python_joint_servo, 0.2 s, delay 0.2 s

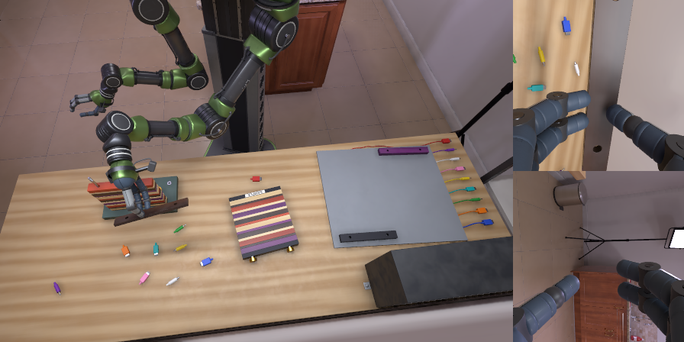R joints 50 -20 135 0 -80 0, 359 -553 967, 62 -74 -26, 17 -20 97, 34, tips 0 -26 146, 12 25 146, -12 25 146. L joints -32 43 89 114 81 39, 717 37 1169, 48 40 -78, 68 39 62, 14, tips 0 16 143, 12 -16 145, -12 -16 145. Torso joints 608. Base. Camera 880 432 1923, -45 -15 -88, -32 95 0
right.servo_j([0.875, -0.347, 2.354, 0.002, -1.394, -0.006])
right.gripper.move(0.034)
right.move_thumb(0.000, -0.026, 0.146)
right.move_index(0.012, 0.025, 0.146)
right.move_middle(-0.012, 0.025, 0.146)
left.servo_j([-0.558, 0.752, 1.548, 1.998, 1.414, 0.681])
left.gripper.move(0.014)
left.move_thumb(0.000, 0.016, 0.143)
left.move_index(0.012, -0.016, 0.145)
left.move_middle(-0.012, -0.016, 0.145)
torso.move(0.608)
base.move(0.000, 0.000, 0.000)

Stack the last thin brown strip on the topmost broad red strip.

right.move_thumb(0.000, -0.026, 0.145)
right.move_index(0.012, 0.024, 0.146)
right.move_middle(-0.012, 0.024, 0.146)
left.servo_j([-0.678, 0.887, 1.496, 2.267, 1.718, 0.669])
left.gripper.move(0.000)
left.move_thumb(0.000, -0.012, 0.126)
left.move_index(0.012, 0.002, 0.138)
left.move_middle(-0.012, 0.001, 0.139)
